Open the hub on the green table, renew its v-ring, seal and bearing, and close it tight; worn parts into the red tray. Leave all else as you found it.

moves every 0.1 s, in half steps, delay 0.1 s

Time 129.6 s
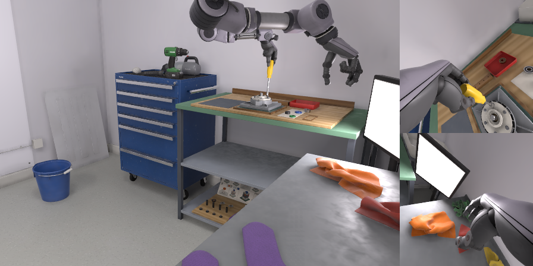C517 R614530503500600500600500499053t515513624i524581625m505581626r489540566l473538559e509479490 L603533711496600504428500430019t516472624i522437626m505441625r488457556l472460551e512489664

L501498498499624497500
L500496500496620498500
L497496501496618498500
L497496501496616498500
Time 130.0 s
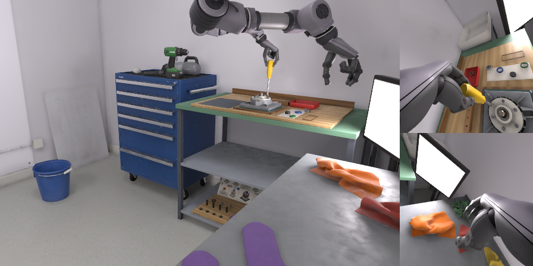C517 R614530503500600500600500499053t515513624i524581625m505581626r489540566l473538559e509479490 L603533710500600505401499512019t516472624i522437626m505441625r488457556l472460551e502481685

L500496500496618498500
L500496500498618499500
L499496502498622499500
L500496500497624501500
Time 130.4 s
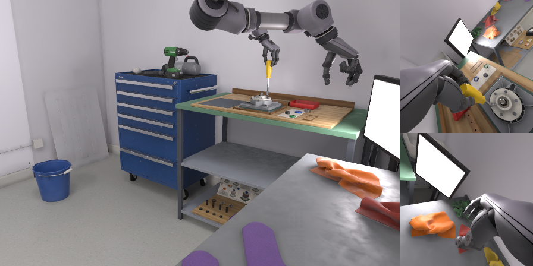C517 R614530503500600500600500499053t515513624i524581625m505581626r489540566l473538559e509480490 L602533711504600504444499583019t516472624i522437626m505441625r488457556l472460551e515474696

L502496501497622503500
L501496498497602503500
L500494496498552504500
L497498497501516503500
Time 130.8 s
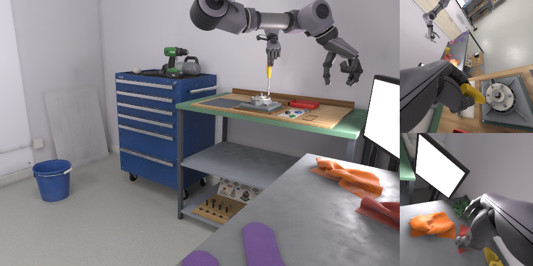C517 R614530503500600500600500499053t515513624i524581625m505581626r489540566l473538559e509480490 L603532711505600498517501598019t516472624i522437626m505441625r488457556l472460551e544467690

hold
hold
hold
hold
L502500501
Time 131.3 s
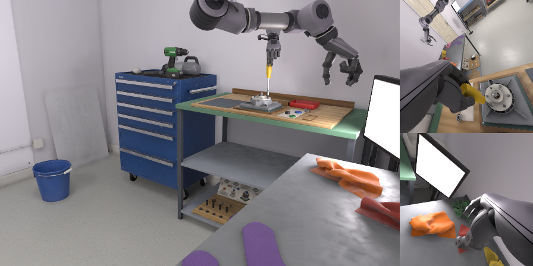C517 R614530503500600500600500499053t515513624i524581625m505581626r489540566l473538559e509479490 L602532710504600499520501598019t516472624i522437626m505441625r488457556l472460551e546467689

L502504501
L500506500
L498508499498492499500
L498508499500450500500
